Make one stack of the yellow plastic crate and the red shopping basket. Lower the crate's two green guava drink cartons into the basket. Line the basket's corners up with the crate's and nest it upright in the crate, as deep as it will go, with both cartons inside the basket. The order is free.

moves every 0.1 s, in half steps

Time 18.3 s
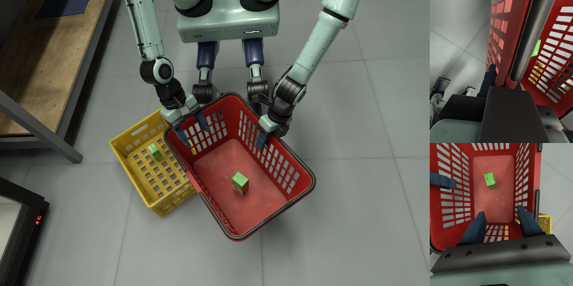C561 R462674353527591469426499433062e446565420 L514704357468592479422462451024e565593406

R375500584498506498500
R375502584496506498500
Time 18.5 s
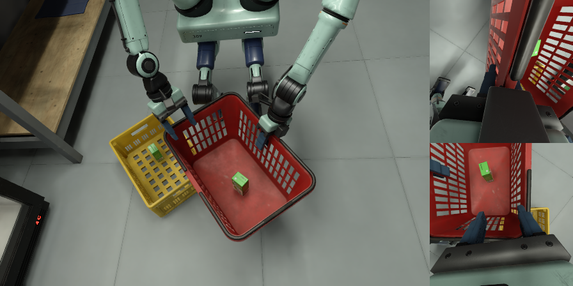C561 R452674360527591468425499434062e437562423 L514704357468592479422462451024e565593406

R378508582496506498508
R380520583496506498500
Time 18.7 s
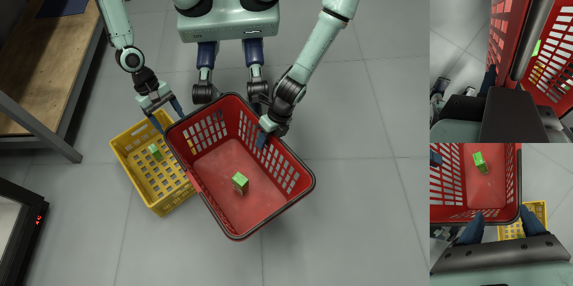C561 R442675366527590466423499436070e428560428 L514704357468592479422462451024e565593406

R382536581496506498500
R386554575496506498500
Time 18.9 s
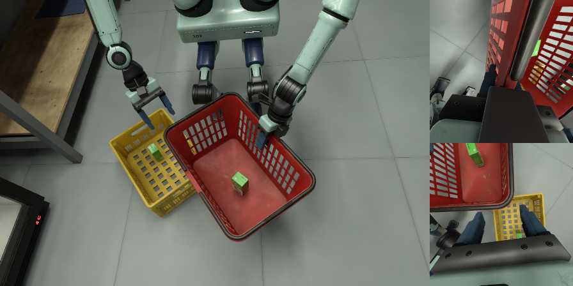C561 R435677371527590465423499437070e420560431 L514704357468592479422462451024e565593406

R391570572
R402590565498504498500
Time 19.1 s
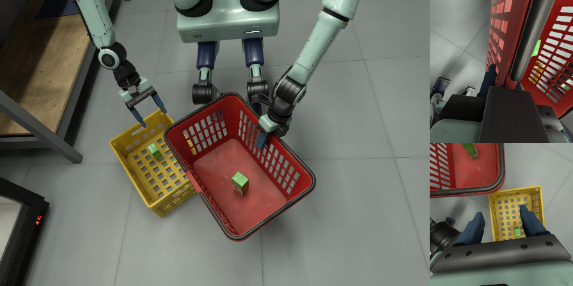C561 R425684378527589464421499438070e412563433 L514704357468592479422462451024e565593406

R410604560498504498500
R423616551496504498500
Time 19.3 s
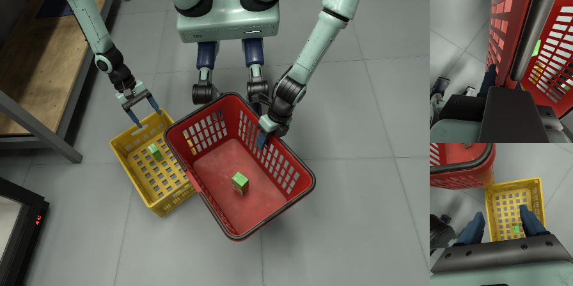C561 R418692383528589463421500439070e404569433 L514704357468592479422462451024e565593406

R432624544496504498500e416606496
R439630539
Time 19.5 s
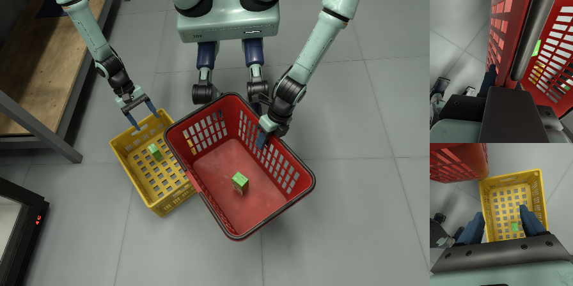C561 R414700386528588462420500440070e397577433 L514704357468592479422462451024e565593406

R443632536498502500500
R445636536498502500500
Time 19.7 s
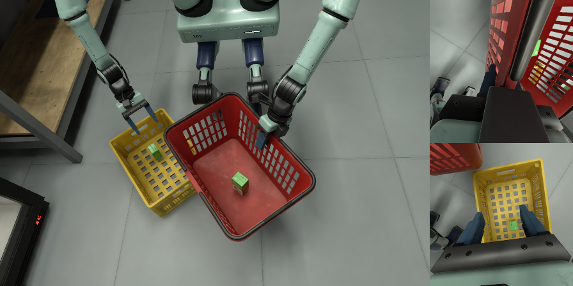C561 R408713389528588462420500440070e392587432 L514704357468592479422462451024e565593406

R447636536498504500500
R447636536498504500500
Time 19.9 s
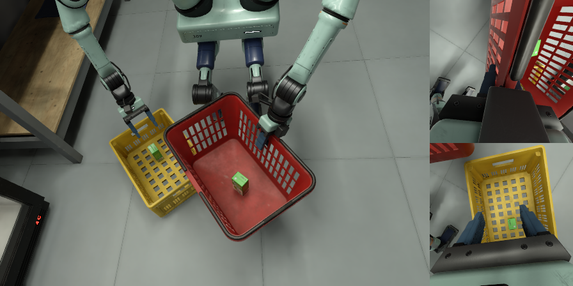C561 R404724392528588461419500441070e388597432 L514704357468592479422462451024e565593406

R447632536
R452624533498502500500
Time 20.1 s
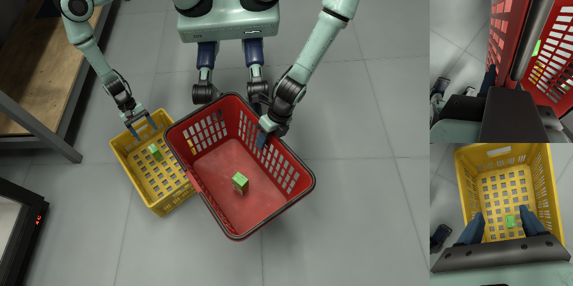C561 R400735395528587460419500442070e385608432 L514704357468592479422462451024e565593406

R454616531498502500500
R461602528498502498500
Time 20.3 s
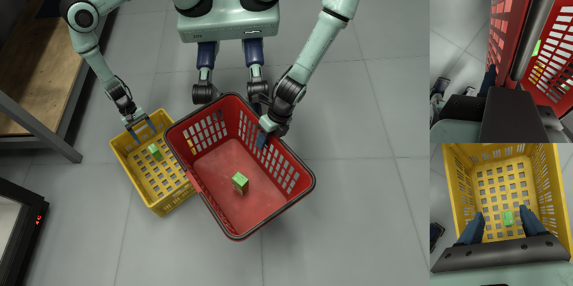C561 R397742397528587460418500442070e384617433 L514704357468592479422462451024e565593406

R465588524
R471572521498502500500
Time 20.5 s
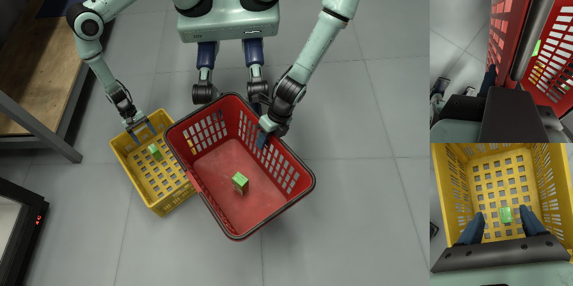C561 R393751399529587459418500442070e384625434 L514704357468592479422462451024e565593406

R478558516
R487538511
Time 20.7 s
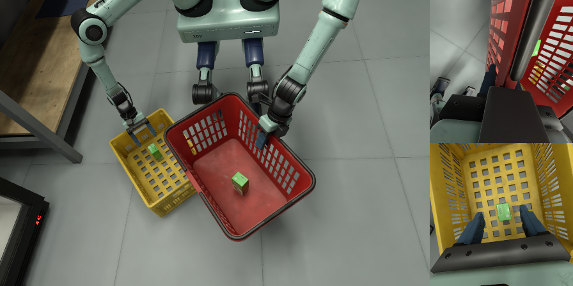C561 R391756400529586459418500443070e384631435 L514704357468592479422462451024e565593406

hold
hold
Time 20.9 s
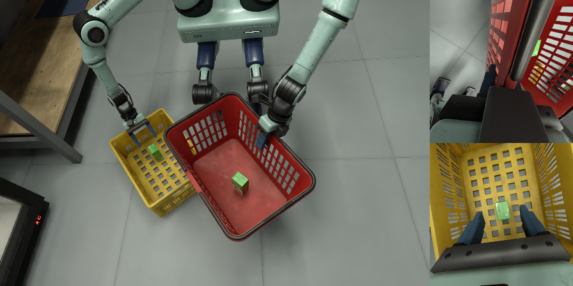C561 R391757401528586459418500443070e384633436 L514704357468592479422462451024e565593406

hold
hold
R500518496
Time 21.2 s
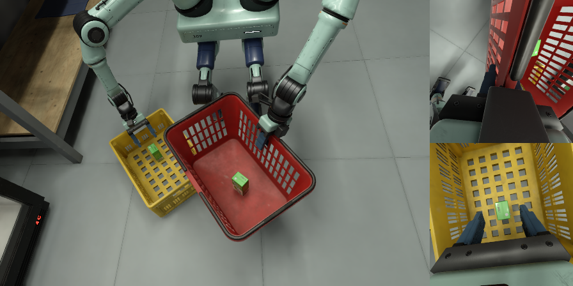C561 R391758401528586459418500443070e384633436 L514704357468592479422462451024e565593406

R503538494
R505562491502498500500
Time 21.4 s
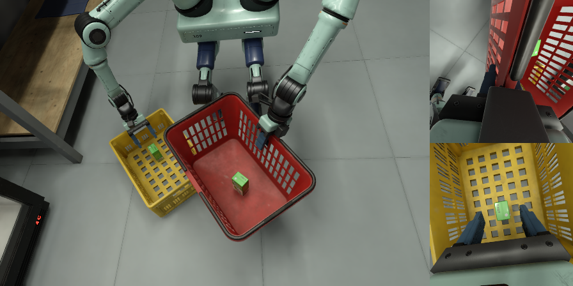C561 R391760400528587459418500443070e385636436 L514704357468592479422462451024e565593406

R507574489
R510580485
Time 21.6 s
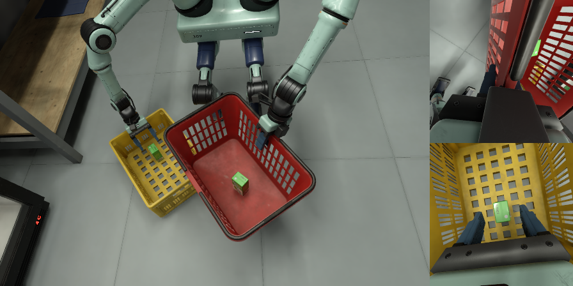C561 R392766399529587459418500442070e387642435 L514704357468592479422462451024e565593406

R510578485500498500500
R510570483
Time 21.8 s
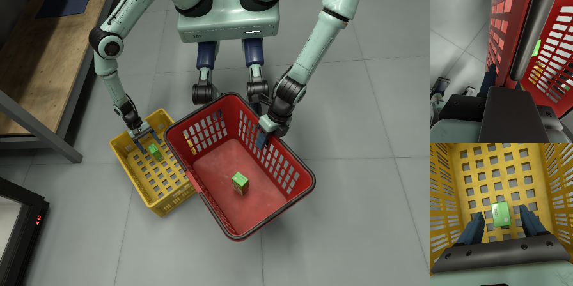C561 R392772398529587460418500442070e391649435 L514704357468592479422462451024e565593406

R510560485
R510548487
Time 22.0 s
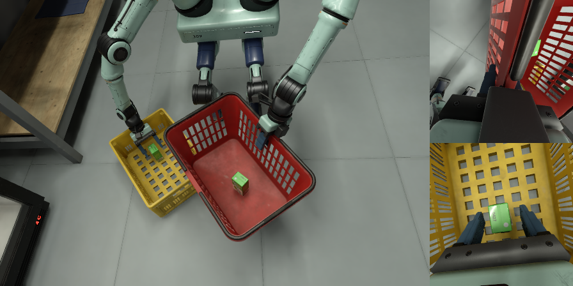C561 R393776397529587460419500442070e394655436 L514704357468592479422462451024e565593406

R507538489
R505524493
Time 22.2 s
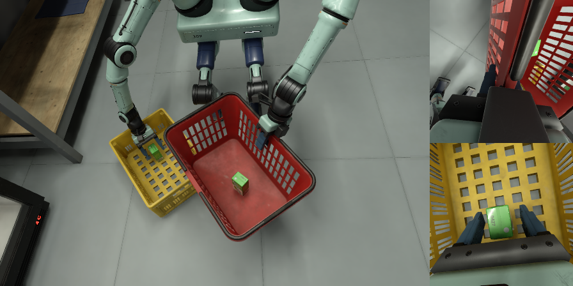C561 R394781396529587460419500442070e397660436 L514704357468592479422462451024e565593406

hold
hold
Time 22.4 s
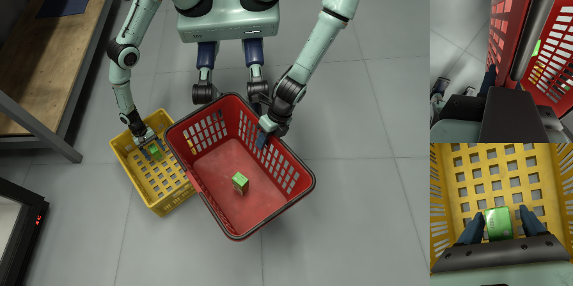C561 R394782396529587460419500442070e398662437 L514704357468592479422462451024e565593406

R500500500500500500468
hold
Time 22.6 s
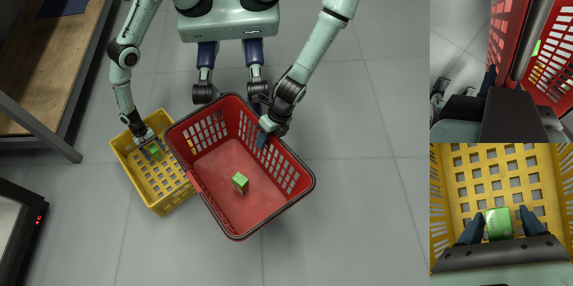C561 R394782396529587460419500442062e399662437 L514704357468592479422462451024e565593406

hold
hold
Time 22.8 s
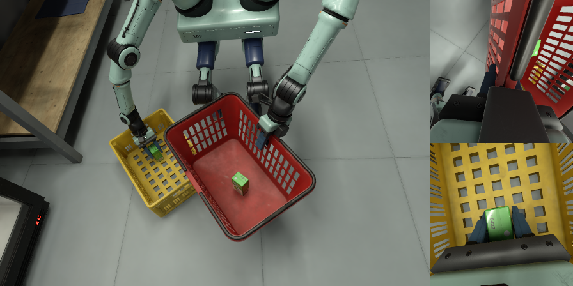C561 R394782396529587460419500442041e399662437 L514704357468592479422462451024e565593406

hold
R500500500500500500497
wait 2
R504478496
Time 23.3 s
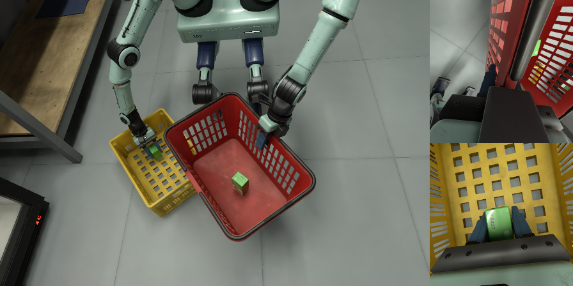C561 R394782396529587460419500442041e399662437 L514704357468592479422462451024e565593406

R509456495500498500500
R515426490500496500500
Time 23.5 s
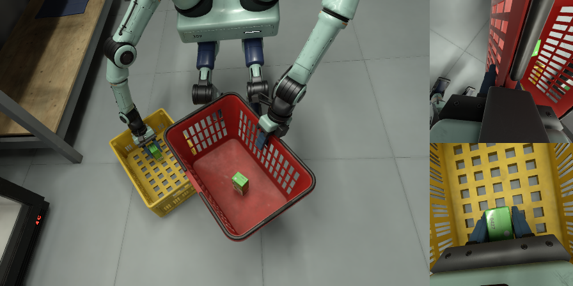C561 R395780395529587460419500442041e397658435 L514704357468592479422462451024e565593406

R523404489500494500500
R530382487500494500500
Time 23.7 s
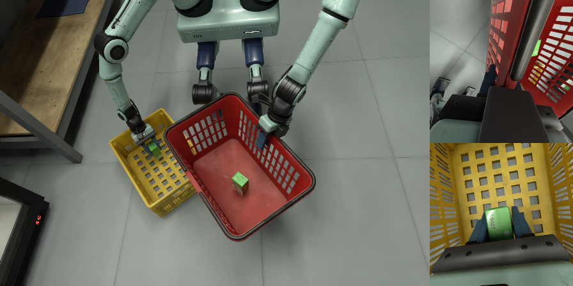C561 R396773394529587460420500441041e393650433 L514704357468592479422462451024e565593406

R534366486500492500500e461358475
R536356484e473352477
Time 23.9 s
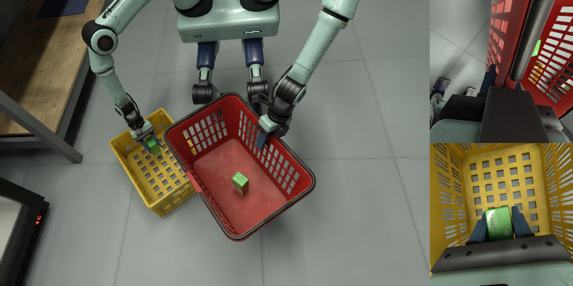C561 R398763393530587461420500439041e389639432 L514704357468592479422462451024e565593406

R538352484500492498500e482352484
R538352484500492498500e493356487
